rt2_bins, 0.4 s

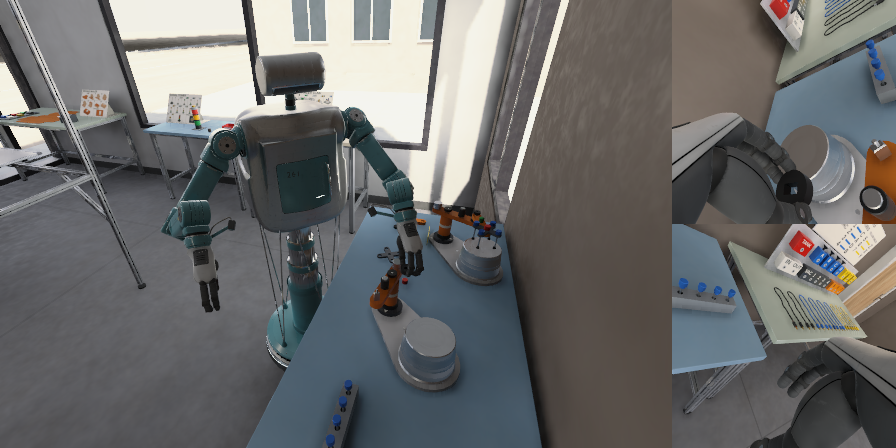R 450 -395 253, 0 0 -100, 98 -21 0, 59, tips 15 10 124, 21 84 125, 4 84 126. L 585 120 244, 1 0 -100, -99 17 -1, 32, tips 15 -22 124, 22 -68 125, 4 -69 125. Base. Camera 1155 -378 852, -77 37 -53, 45 89 -3

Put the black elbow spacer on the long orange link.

0 128 128 128 128 128 128 98 128 128 128 128 128 128 128 128 128 124 67 113 128 129 195 211 128 128 128 128 128 128 128 128 128 128 128 128
